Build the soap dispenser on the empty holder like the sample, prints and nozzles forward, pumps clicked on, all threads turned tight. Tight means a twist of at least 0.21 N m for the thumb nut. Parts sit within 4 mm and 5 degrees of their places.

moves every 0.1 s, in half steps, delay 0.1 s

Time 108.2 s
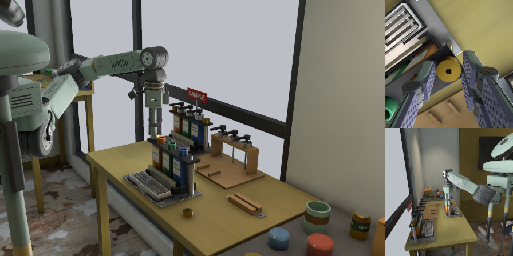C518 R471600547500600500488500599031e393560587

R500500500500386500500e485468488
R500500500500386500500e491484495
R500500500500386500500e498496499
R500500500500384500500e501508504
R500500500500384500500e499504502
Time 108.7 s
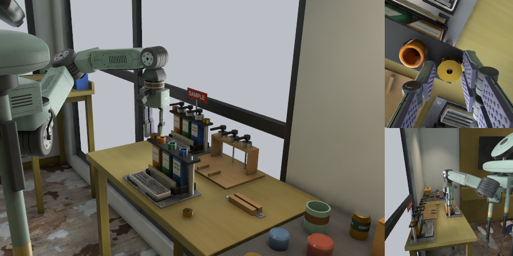C518 R471600547500600500408500540031e390553585

R500500500500386500500e498498499
R500498500500384500500e498498499
R500500500500384500500e499502502
R500500500500384500500e501504503
R500500500500400500492e501504503
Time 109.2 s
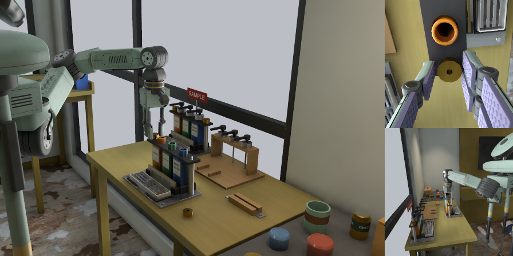C518 R471599547500600500420500440031e390553585

R500500500500476500500
R500500500500562500500
R500500500500606500500
R500500500500614500500e513532511
R502500501500618500496e509518505
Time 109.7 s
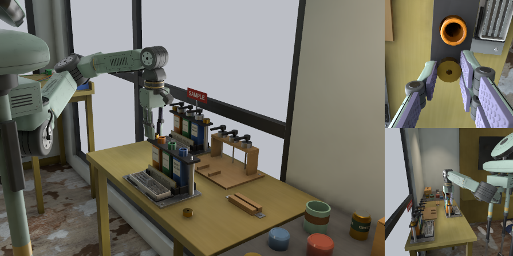C518 R470599546500600500420500440026e393560587

R502500501500616500500e499504502
R502500501500614500500e496496499
R502500501500616500500e500500500
R500500500500490500500e500500500
hold
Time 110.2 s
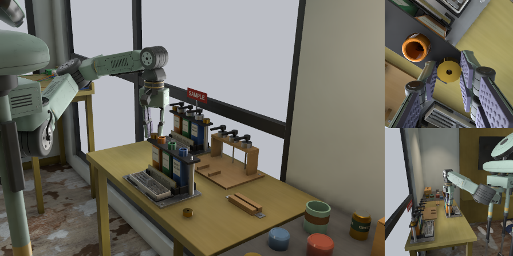C518 R470600546500600500408500540027e394562588

hold
hold
R500500500500500500500
R500500500500500500490
hold
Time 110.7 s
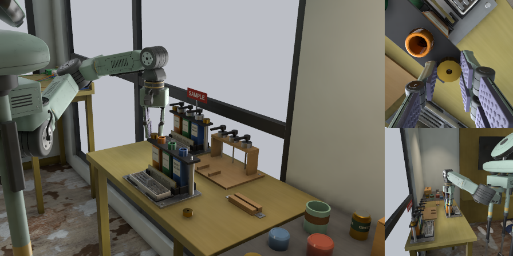C518 R470600547500600500401500516026e394562588

hold
hold
hold
R500500500500508500500
R500500500500518500500
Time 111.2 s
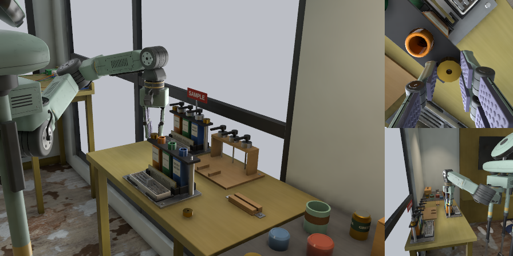C518 R470600547500600500401500516026e394562588

R500500500500524500500
R500500500500526500500e500498500
R500500500500526500500e491480495
R500500500500526500500
R500500500500520500500
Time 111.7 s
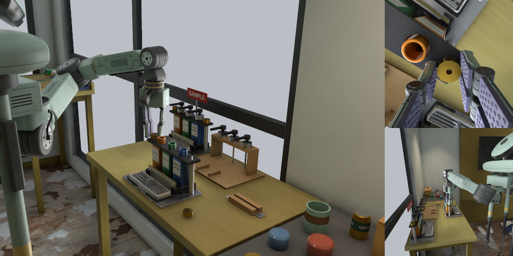C518 R470600546500600500406500535026e394561588

hold
hold
R500500500500504500510
R500500500500504500509
hold
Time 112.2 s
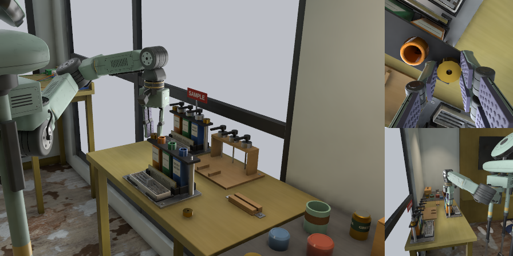C518 R470600546500600500409500541028e394561588

hold
hold
hold
R500484500500498500500
R501470496500496500511
R509464480500486500500
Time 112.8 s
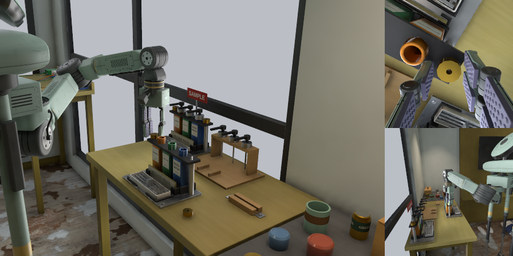C518 R470599546500600500409500541035e394561588

R517472459500472500500
R526482437500454500500e535444468
R533490420500440500500e554454466
R539496408500432500500e580486473
R542502400500428500500e593500471
